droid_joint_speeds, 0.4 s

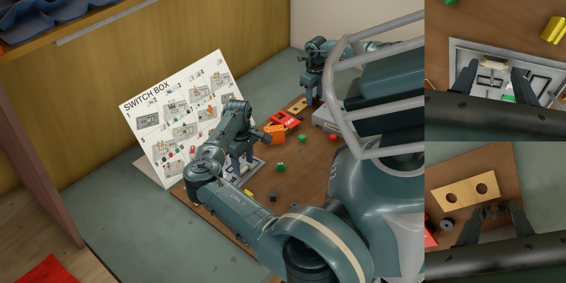R joints 91 51 -108 51 -78 77 2, 553 -486 46, 0 0 -100, -7 -100 0, 44. L joints 85 -2 -94 62 87 -85 69, 508 -61 55, 1 0 -100, -9 100 0, 53. Torso joints 393. Base. Camera -182 577 957, 61 -47 -64, -68 -72 -12

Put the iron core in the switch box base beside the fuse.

[0.29, 0.01, 0.00, 0.57, -0.07, 0.19, 0.50, 0.64, 0.18, 0.56, 0.14, 0.68, 0.12, -0.22, 0.17, 0.52, 0.002, 0.000, 0.000, 0.000]
